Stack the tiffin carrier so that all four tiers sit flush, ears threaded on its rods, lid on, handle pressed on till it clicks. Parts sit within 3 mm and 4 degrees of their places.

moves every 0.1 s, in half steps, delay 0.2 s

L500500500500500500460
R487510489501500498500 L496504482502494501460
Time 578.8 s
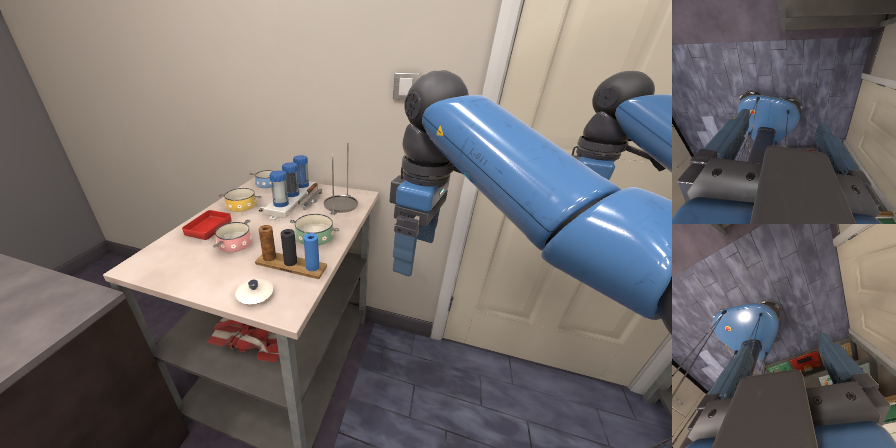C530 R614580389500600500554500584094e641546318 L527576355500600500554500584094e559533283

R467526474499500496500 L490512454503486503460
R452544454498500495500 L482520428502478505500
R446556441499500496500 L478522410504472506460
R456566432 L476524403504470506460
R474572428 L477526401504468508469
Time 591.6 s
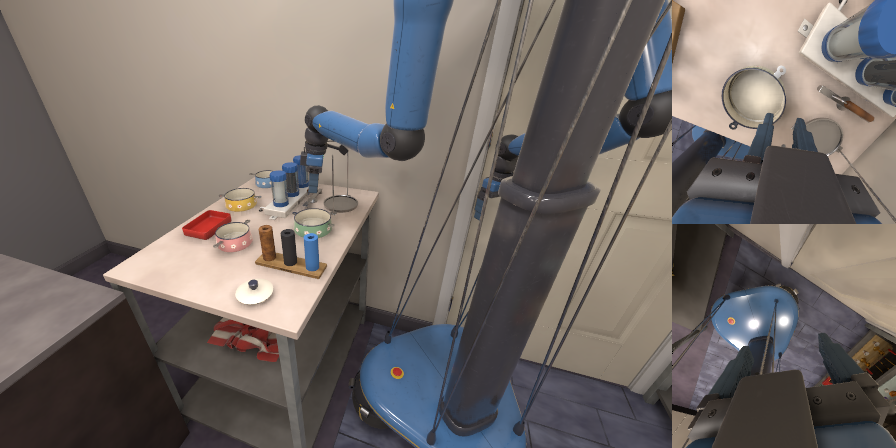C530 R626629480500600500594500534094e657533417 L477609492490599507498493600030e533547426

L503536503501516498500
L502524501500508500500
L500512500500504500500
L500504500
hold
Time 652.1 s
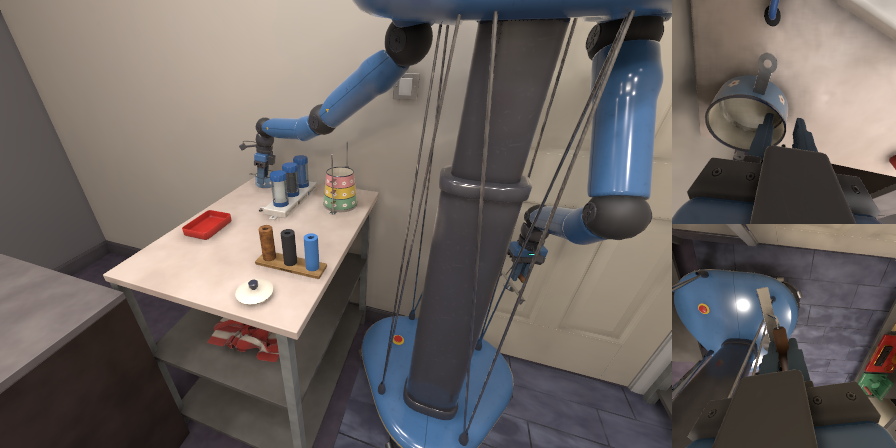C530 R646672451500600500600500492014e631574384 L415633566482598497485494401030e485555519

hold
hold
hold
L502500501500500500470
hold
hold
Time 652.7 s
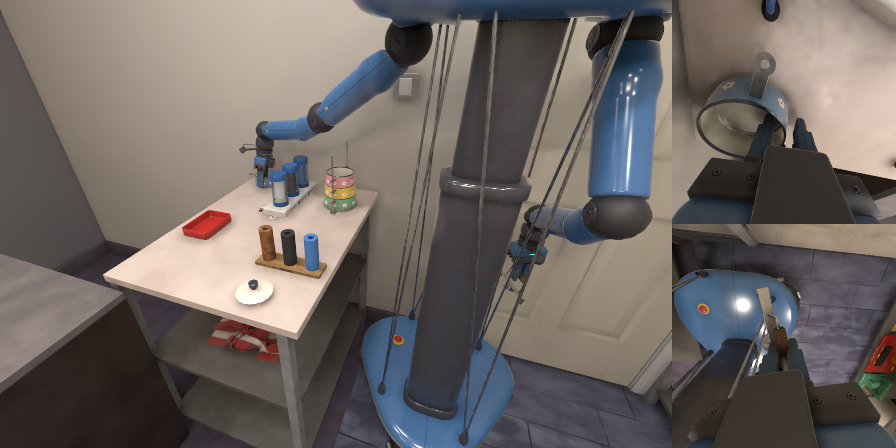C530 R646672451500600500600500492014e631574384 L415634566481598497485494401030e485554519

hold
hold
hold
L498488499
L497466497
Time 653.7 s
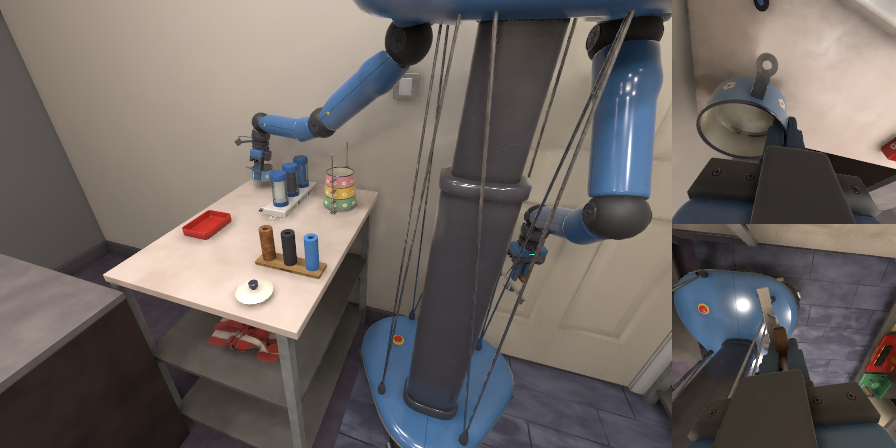C530 R646672451500600500600500492014e631574384 L411623561481598497485494401007e485558514

L455446436
L455446436
L455444436
L457448441
L461454446
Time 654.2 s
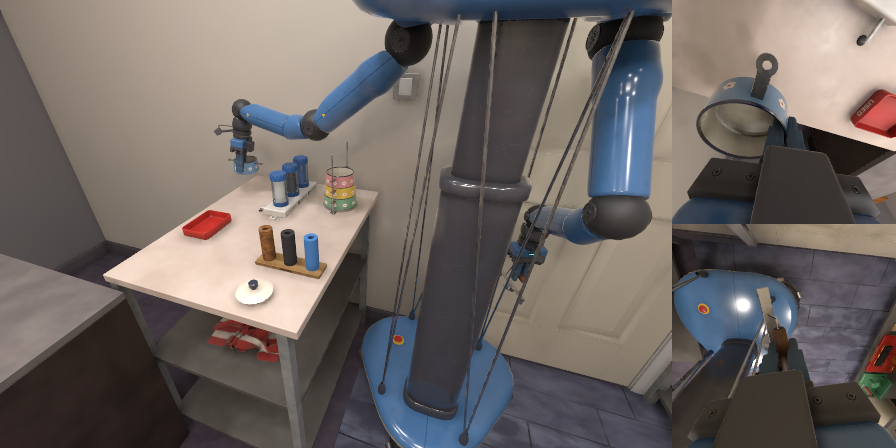C530 R646672451500600500600500492014e631574384 L398607543481598497485494401007e479557506

L473468463
L488484485
L499498497
hold
hold
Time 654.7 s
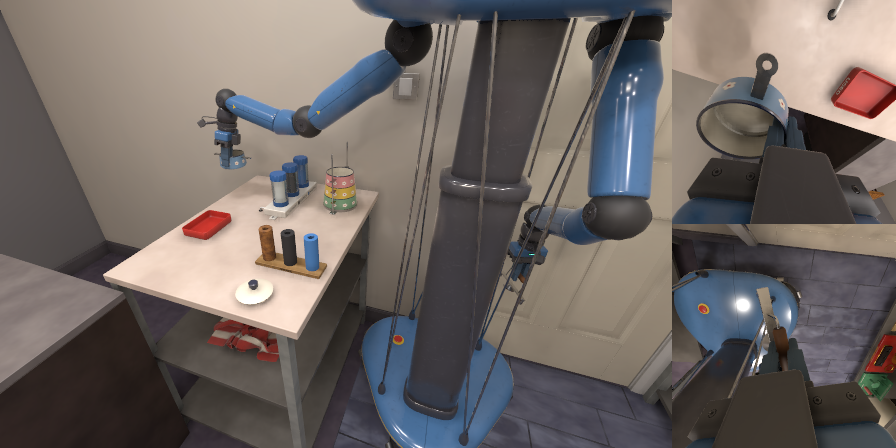C530 R646672451500600500600500492014e631574384 L392601535481598497485494401007e475554503

hold
hold
B498499505
B494497515
B489494526
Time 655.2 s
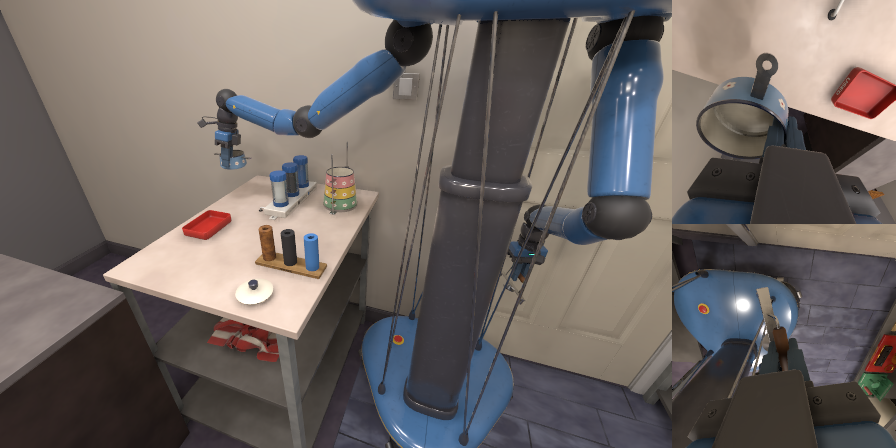C530 R646672451500600500600500492014e631574383 L392601534481598496485494401007e475554503

B484491536
B480489545
B477487553
B475486560
B472484567
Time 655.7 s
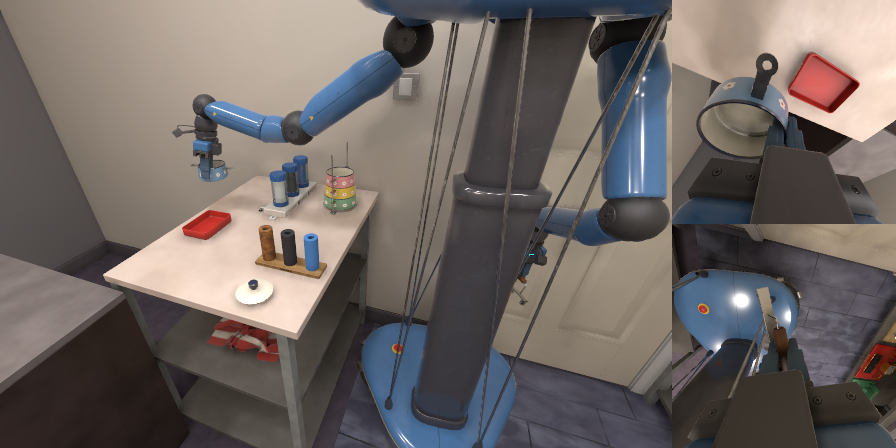C530 R644672450500600500600500507014e641574381 L381601493482598494500494400007e468554475

B470482572
B469481575
B469481577
B468481578
B468481577
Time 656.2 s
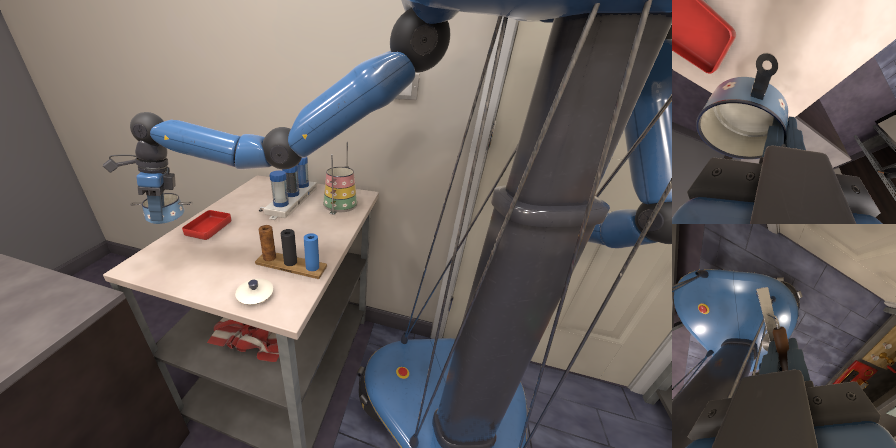C530 R643672447500600500594500534014e658574380 L378601416485598489528494404007e466554423

B469481574
B471482570
B473484566
B476486559
B479488551
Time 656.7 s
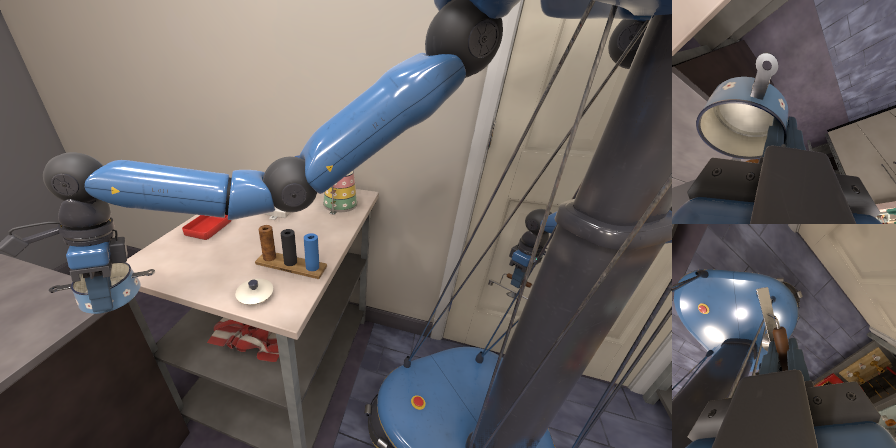C530 R642672444500600500581500559014e676574383 L396601340488598485553494416007e479554371

B482490542
B486493533
L499498502 B490495523
B495497513
hold
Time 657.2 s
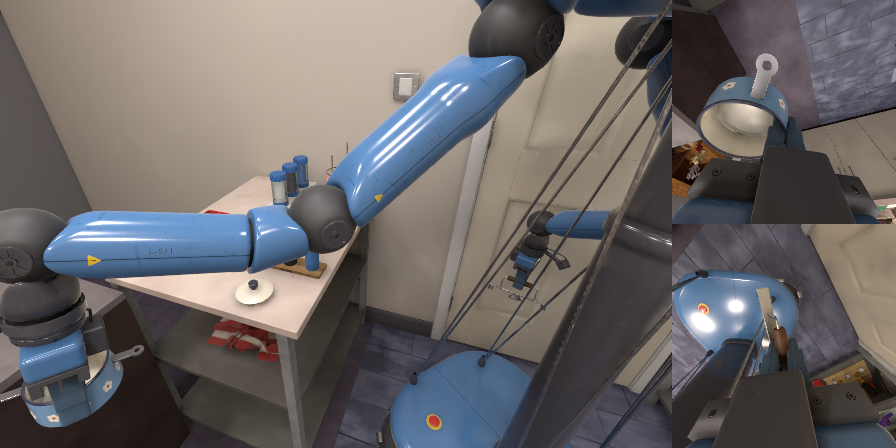C530 R642672442500600500571500571014e685574388 L415601303490598484566494425007e492554346

hold
hold
hold
hold
hold
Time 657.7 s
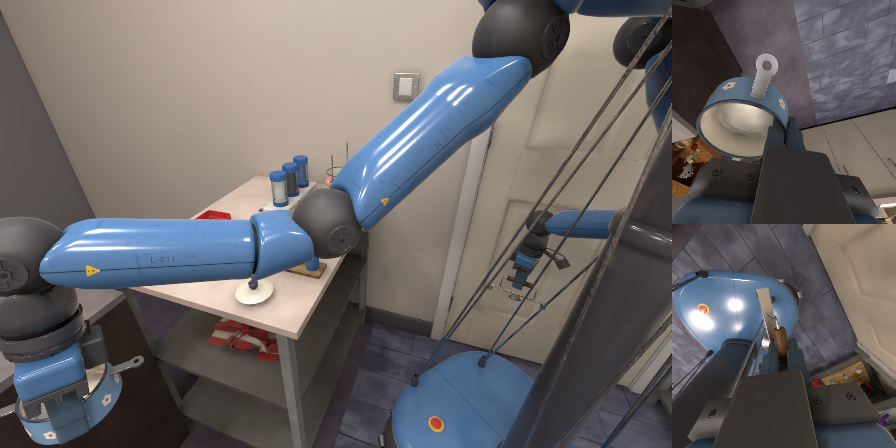C530 R642672443500600500570500571014e685574388 L415601302491598483566494425007e493554345

hold
hold
hold
L495496532498486499500
L491492563496472499500
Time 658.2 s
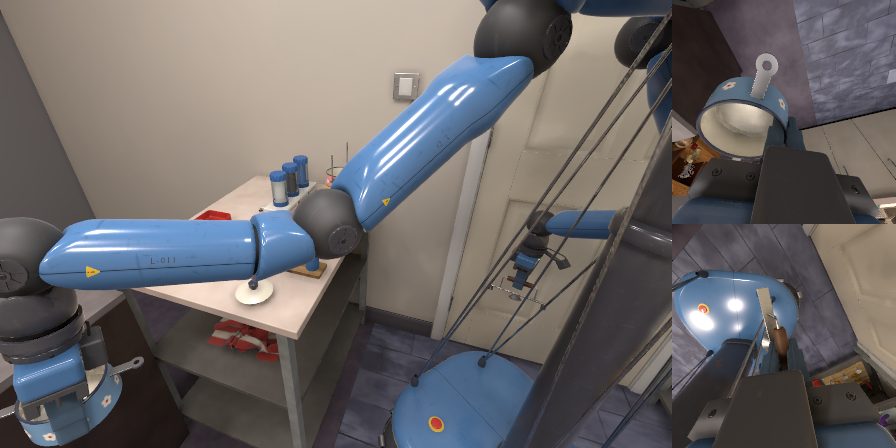C530 R642672442500600500570500571014e685574388 L416601302491598483566494425007e493554345

L488490578496466499500
L488490585496464499500
L488490585496464499500
L490490585497464497500
L490490585497464497500
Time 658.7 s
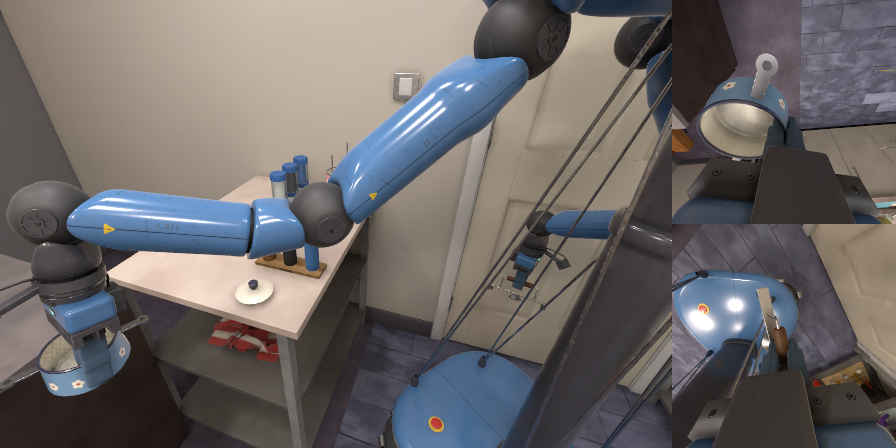C530 R642672443500600500570500571014e685574388 L413599322498597478586490449007e490556356

L491490588499464497500
L493490588499464497500
L493488588499464497500
L494488591499464497500
L494486591498462499500
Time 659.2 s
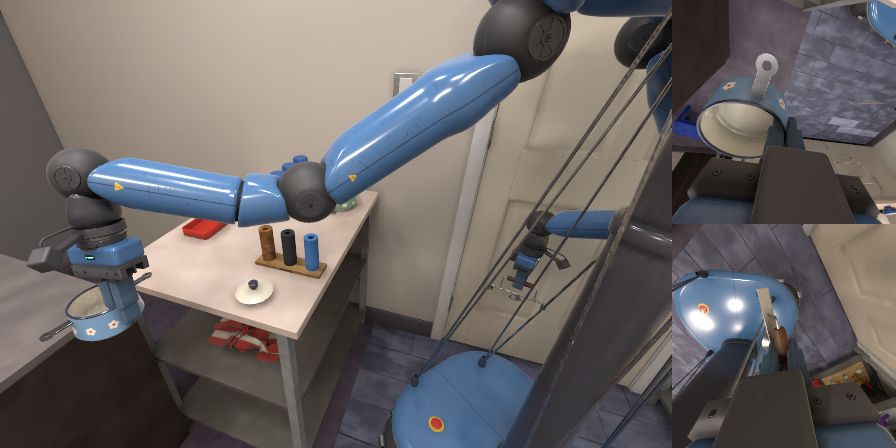C530 R642672442500600500570500571014e685574388 L410596347509597476597487482007e484550368

L496488592501462498500
L497488594501464498500
L499486595500464500500
L500486597500464500500
L504484599500462500500
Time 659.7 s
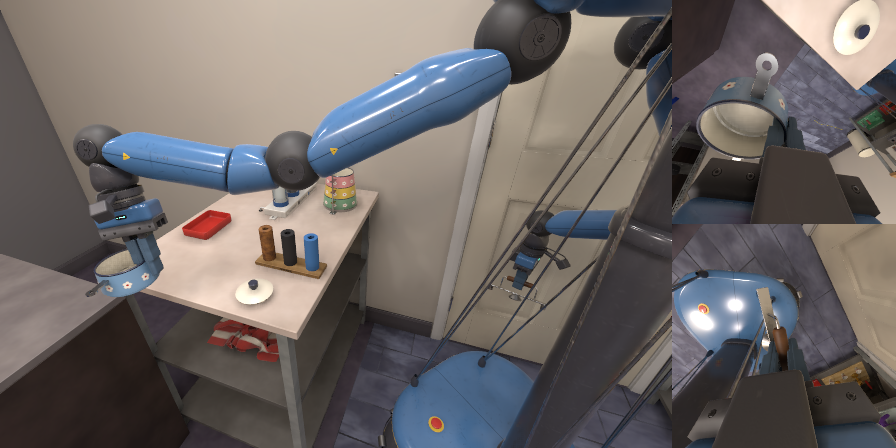C530 R642672442500600500570500571014e685574388 L409593373518596480597485517007e478541380

L505484601502462501500
L507484602501464503500
L511482603501464503500
L515482605499464502500
L516480605499464504500
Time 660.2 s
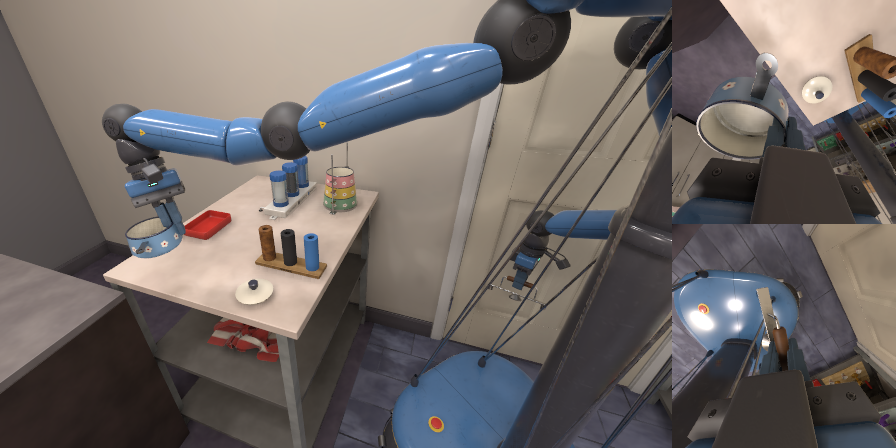C530 R642672442500600500570500571014e685574388 L411589401523597488585486550007e476533392

L519480604499464504500
L523478603499464504500
L526478602499466504500
L529478601499466504500
L531476600497466503500
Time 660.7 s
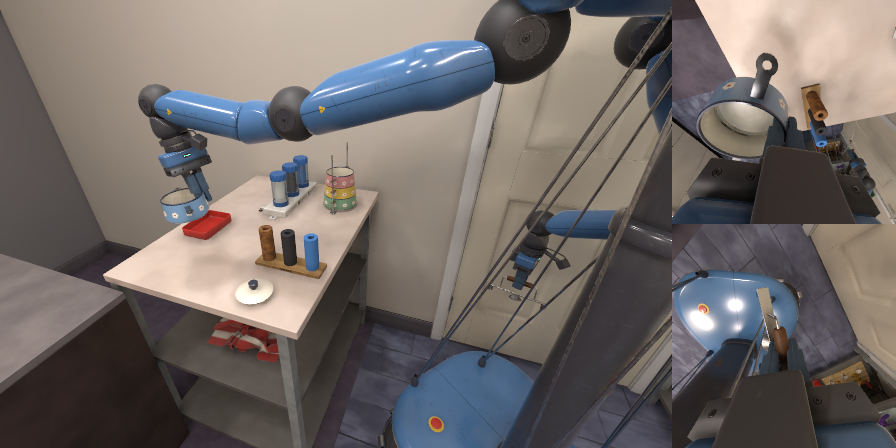C530 R642672443500600500570500571014e685574388 L417584430523597494564489576007e478529406

L536476599497466503500
L538476598497466503500
L541476597495466502500
L546476594495466502500
L547474590497464503500
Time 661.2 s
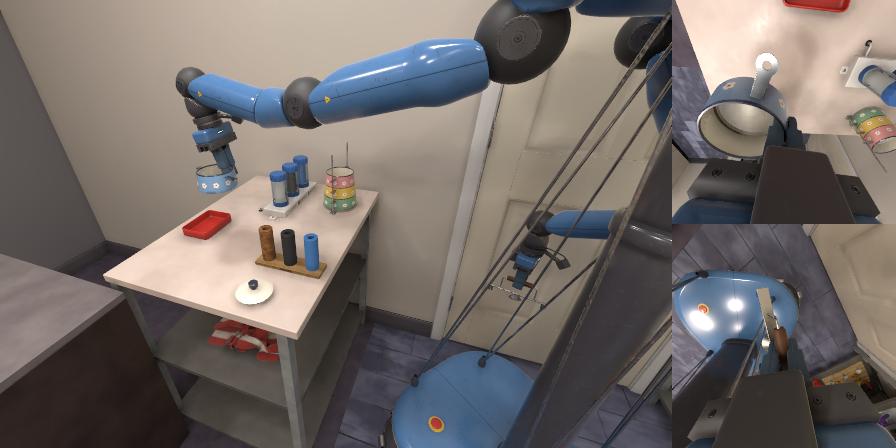C530 R642672443500600500570500571014e685574388 L426577458521598498536494593007e483525419

L548476587497464503500
L550476583495464502500
L549478578495464502500
L549478572495464502500
L549480568495464502500
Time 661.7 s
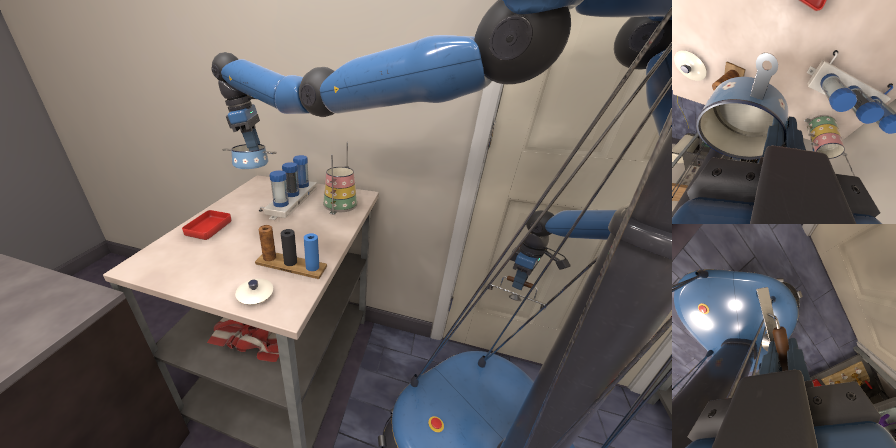C530 R642672443500600500570500571014e685574388 L440571482519598500503499600007e491522431

L547482565495464502500
L549484561497464501500
L547484559497464501500
L547488554497462503500
L546488552497462503500
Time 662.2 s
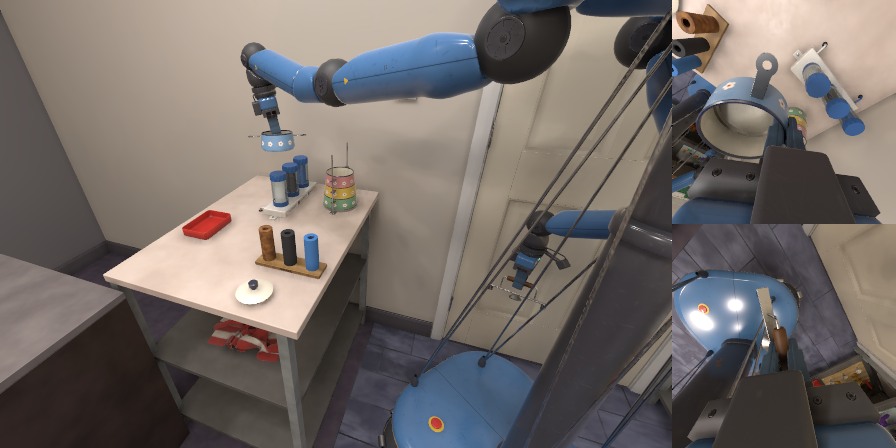C530 R642672443500600500570500571014e685574388 L453567500516599502468503595007e498519441

L548494546497464501500
L546494544498464499500
L545498541500464500500
L541498540501464503500
L543504536502464501500
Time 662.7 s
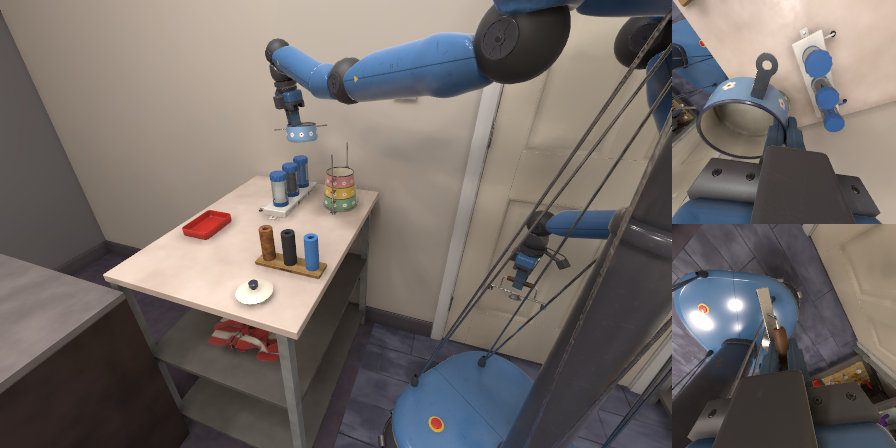C530 R642672443500600500570500571014e685574388 L466565513513599506437504578007e506521447

L542506531502464501500
L539508528503464503500
L540512526503464503500
L538514524503464503500
L539516522505464504500
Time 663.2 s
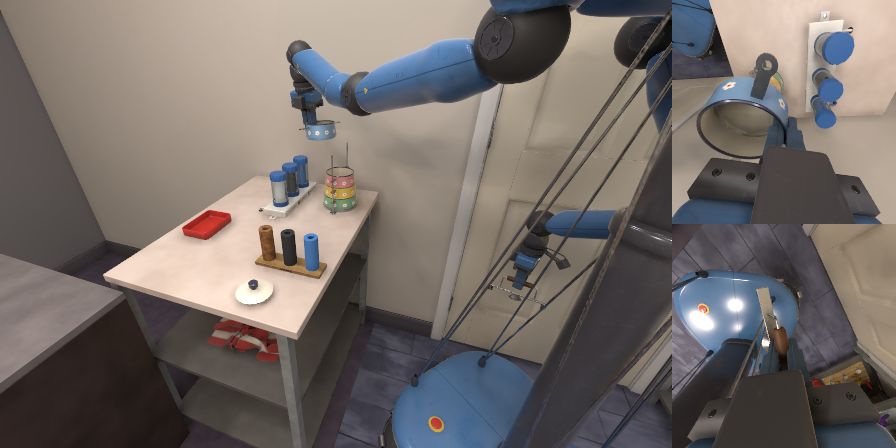C530 R642672443500600500570500571014e685574388 L477567522508599512414500551007e514529449

L536518519507464505500
L535520516505466504500
L530520512503472503500
L522520510503478503500
L513514506501486503500
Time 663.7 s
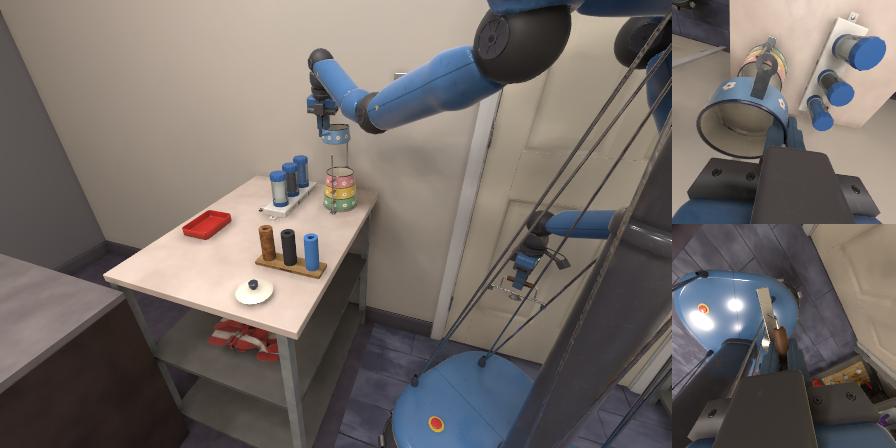C530 R642672443500600500570500571014e685574388 L487573527499598518402495521007e522540449

L506508502501492503500
L502502501
hold
hold
L498514499
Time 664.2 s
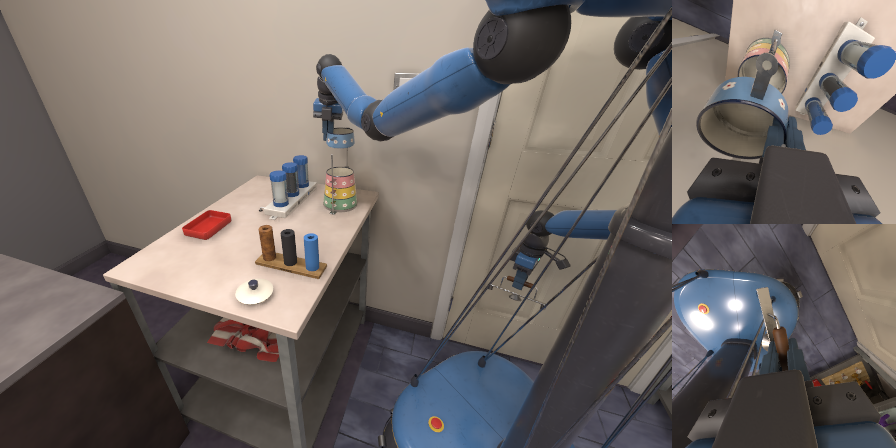C530 R642672443500600500570500571014e685574388 L489575528495598519401493514007e524542448

L497528501
L497528501
L498520499
L500512500
L500504500
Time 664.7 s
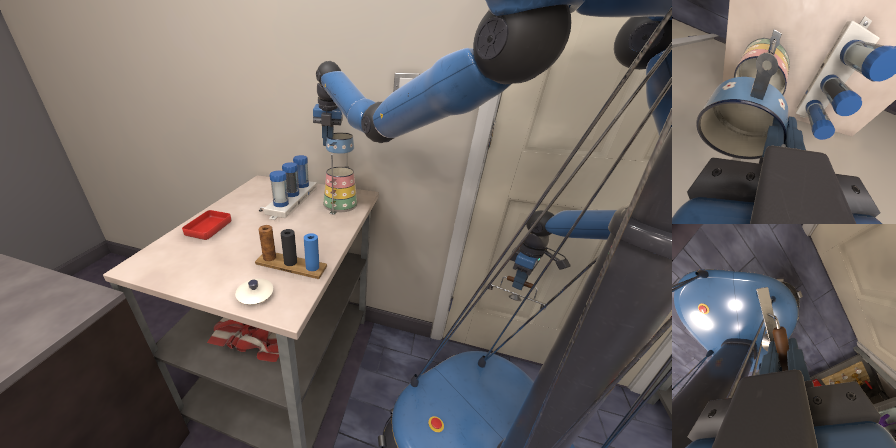C530 R642672443500600500570500571014e685574388 L488581528496598519401493514007e524544448

hold
L501500498
hold
hold
hold
L503502499498500499500
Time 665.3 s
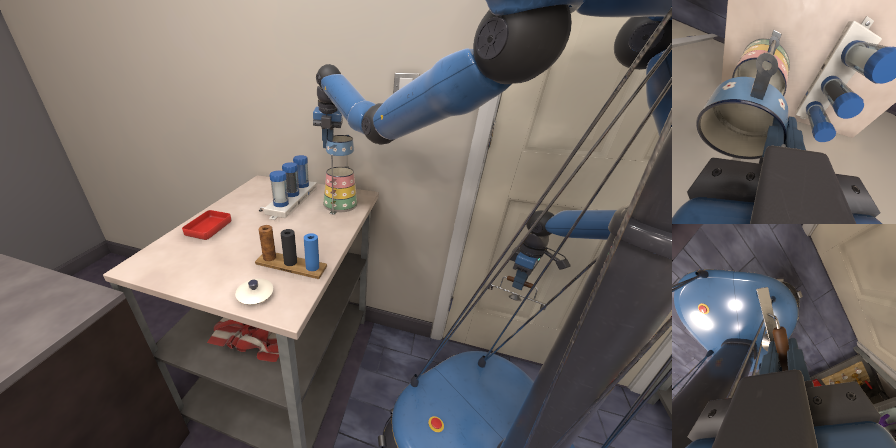C530 R642672443500600500570500571014e685574388 L488582528496598519401493514007e525544447

L503506499
L501508498
L501510498
L501510498
L500510500
L500510500
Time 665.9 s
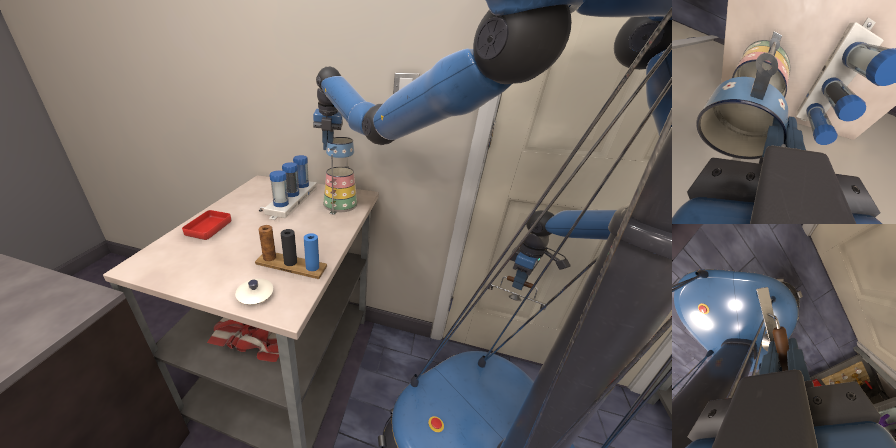C530 R642672443500600500570500571014e685574388 L489584528496598518401493514007e525545447

L500508500
L500510500
L501510498
L501510498
L500508500
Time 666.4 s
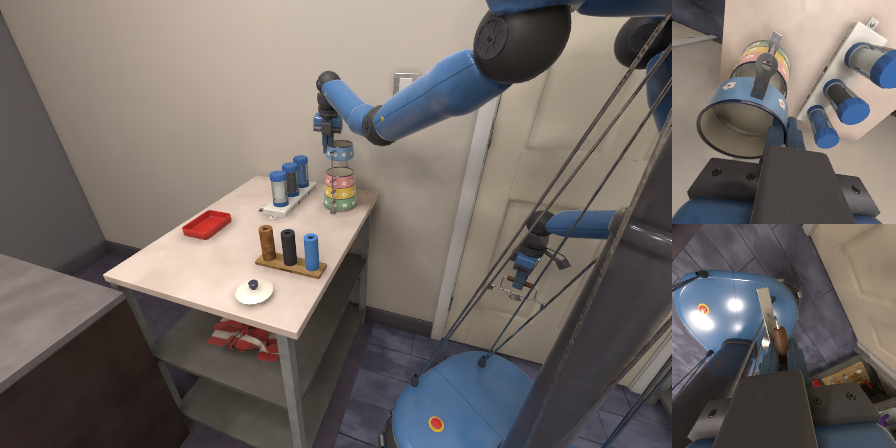C530 R642672443500600500570500571014e685574388 L488587528496598518401493514007e525545447

hold
hold
hold
L500518500
L500538500
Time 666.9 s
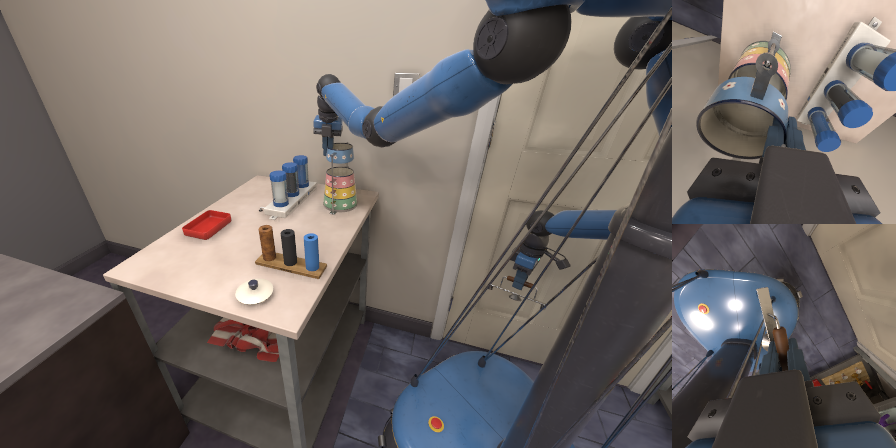C530 R642672443500600500570500571014e685574388 L488589528496598518401493514007e525546447

L500546500
L499542502
L499532502
L497520501
L498510499
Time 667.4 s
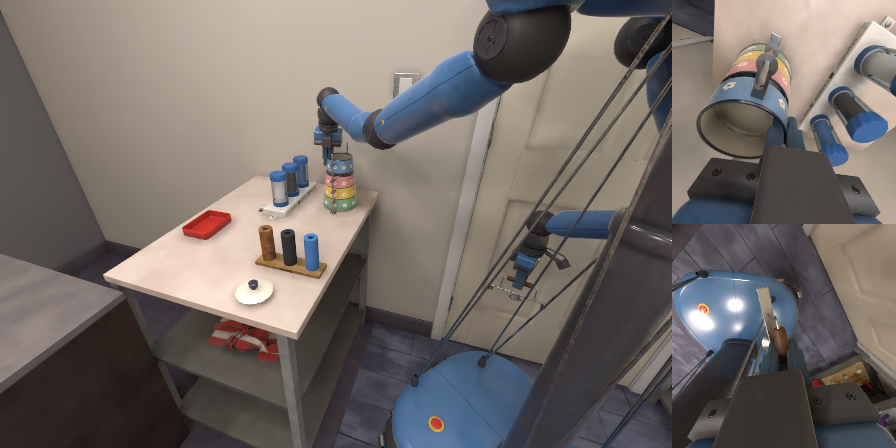C530 R642672442500600500570500571014e685574388 L488600528496598518401493514007e525547446

L501504496
L503502499
L504500501
L501498503
L497500501
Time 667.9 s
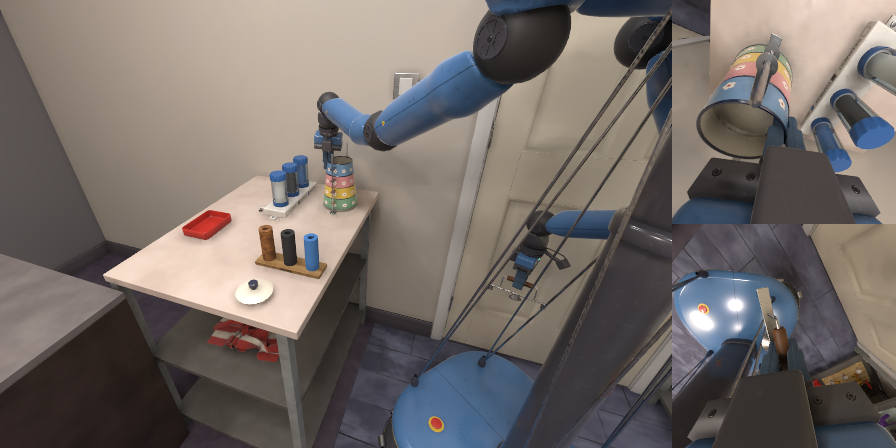C530 R642672443500600500570500571014e685574388 L488601528496598518401493514007e526548446

L500500500
L503500499
hold
L503500499
hold
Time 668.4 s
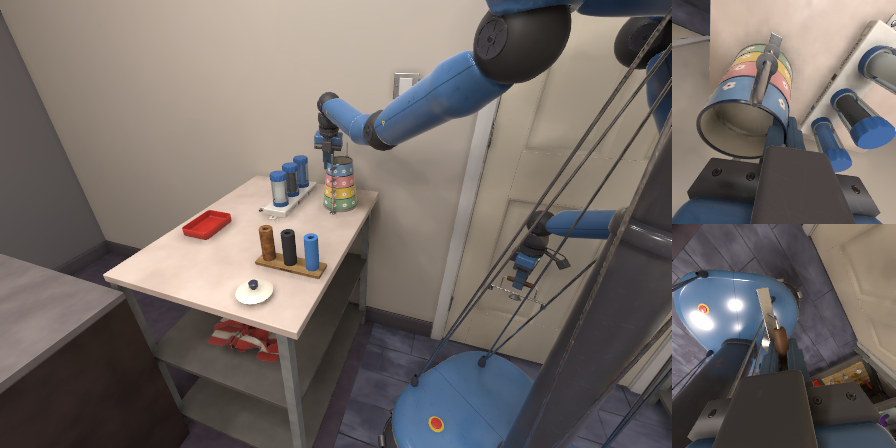C530 R642672443500600500570500571014e685574388 L488602528496598518401493514007e526548446

hold
hold
L500500500500500500535
hold
hold
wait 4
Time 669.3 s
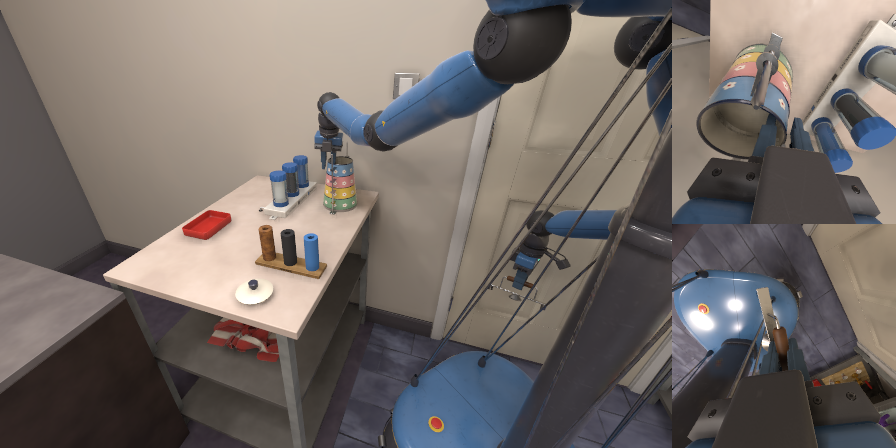C530 R642672443500600500570500571014e685574388 L489602528496598518401493514037e526548446

hold
L501482498
L501452498
L500436500
L500440500
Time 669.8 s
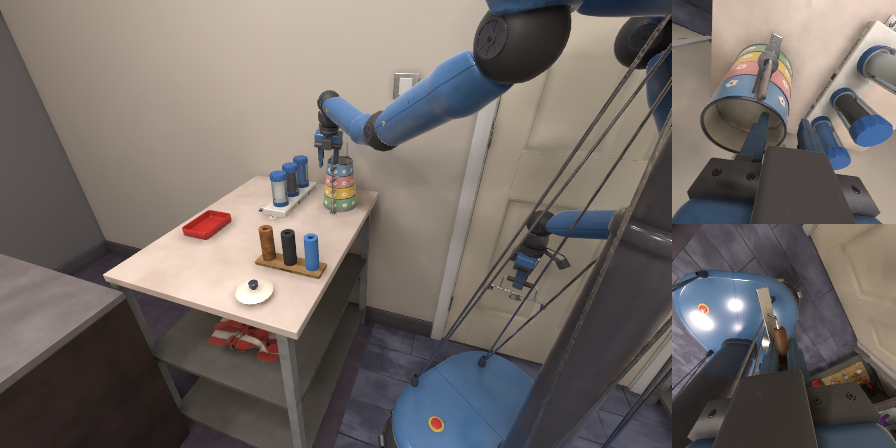C530 R642672443500600500570500571014e685574388 L489597528496598518401493514042e526548446

L494454494498504499500
L482472483498508499500
L466488465496514501500
L448500444492522499500
L436504429489528501500
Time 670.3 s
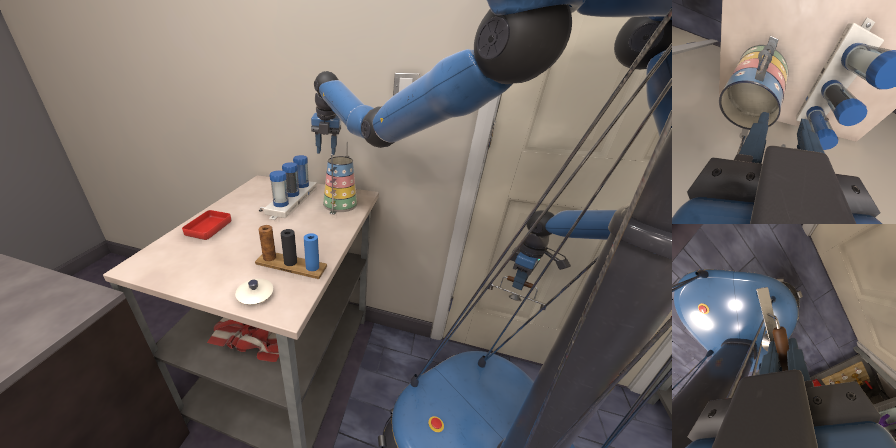C530 R642672443500600500570500571014e685574388 L485586524497599517402493520042e523546445

L431508419491532501500
L435512414490532503500
L437516413490532505500
L440516409492532506500
L444518406492532506500
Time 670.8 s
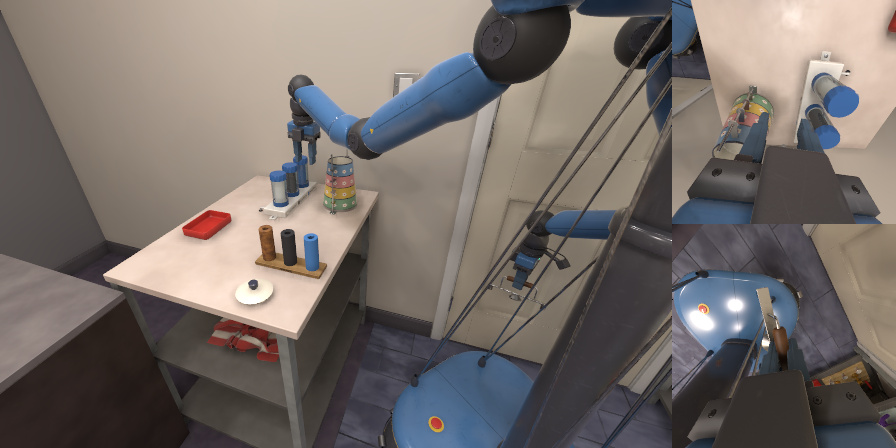C530 R642672442500600500570500571014e685574388 L467589502498600508413494548042e514552435

L446520405494532506500
L449518404495532509500
L451518403494532511500
L456518402494530511500
L458516401494528511500
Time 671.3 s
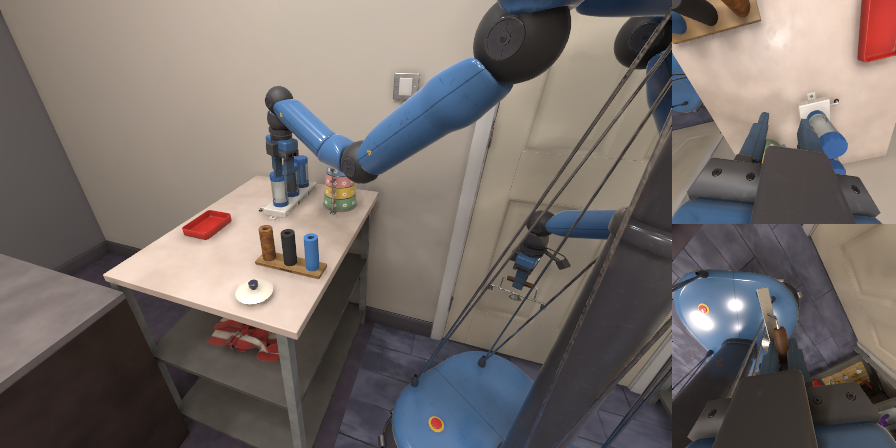C530 R642672442500600500570500571014e685574388 L452594475493600504432492573042e511562421

L463514398495528509500
L468514396495526509500
L475516396495524509500
L482516394494522506500
L488516394494522506500
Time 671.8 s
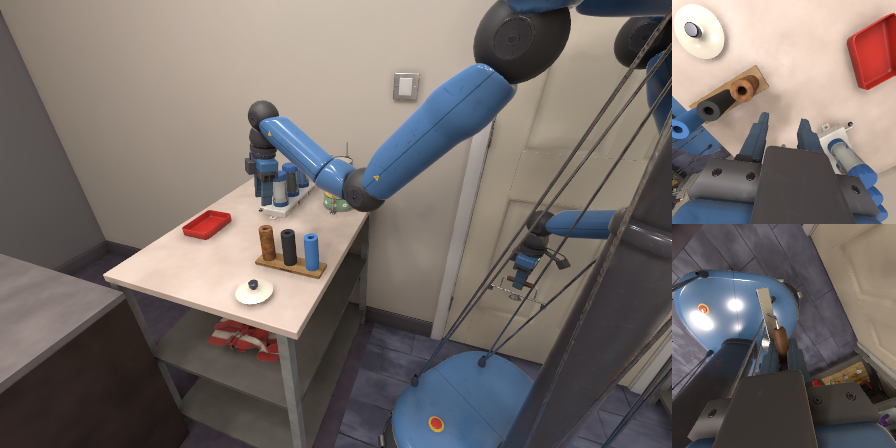C530 R642672442500600500570500571014e685574388 L442599447485599503454490588042e513572405

L494522394494524506500
L502530397492528506500
L509536401490532505500
L515544408490534505500
L520550418492534506500
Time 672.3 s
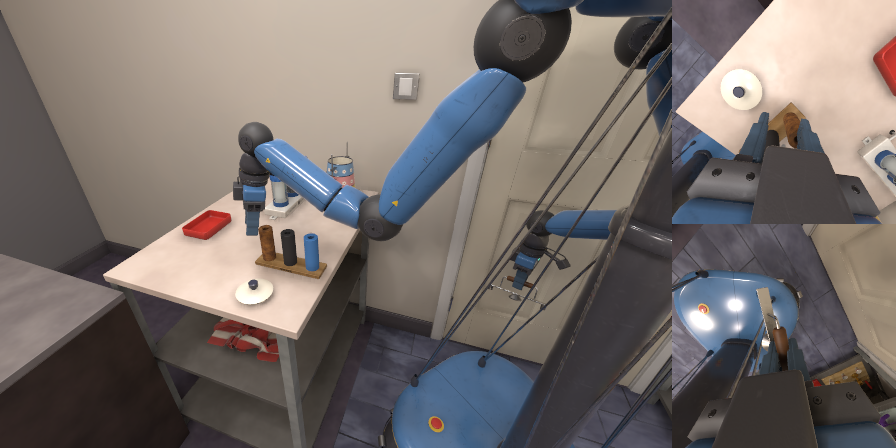C530 R642672442500600500570500571014e685574388 L441606418480598501478495597042e521581391

L520552431492532504500
L513546450494524504500
L505540472497514503500
L499528489
L497516497498502499500
